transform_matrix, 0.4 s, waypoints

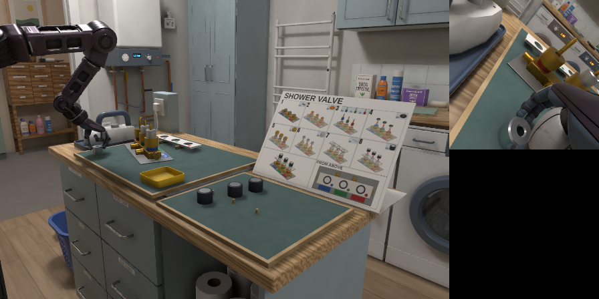R 260 -398 39, 0 0 -100, 26 -97 0, 34, tips 13 16 104, 20 62 105, 6 62 105, -8 34 55, -18 33 50. Base. Camera -1066 -524 372, 93 -26 -27, -27 -96 0
matrix: 0.967 0.255 -0.004 0.260 0.255 -0.967 -0.001 -0.398 -0.004 0.000 -1.000 0.039; gripper: 0.034; thumb: 0.013 0.016 0.104; index: 0.020 0.062 0.105; middle: 0.006 0.062 0.105; ring: -0.008 0.034 0.055; little: -0.018 0.033 0.050
base: 0.000 0.000 0.000

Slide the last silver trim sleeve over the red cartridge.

gripper: 0.015; thumb: 0.014 0.029 0.102; index: 0.020 0.055 0.104; middle: 0.005 0.056 0.103; ring: -0.008 0.034 0.051; little: -0.017 0.033 0.047
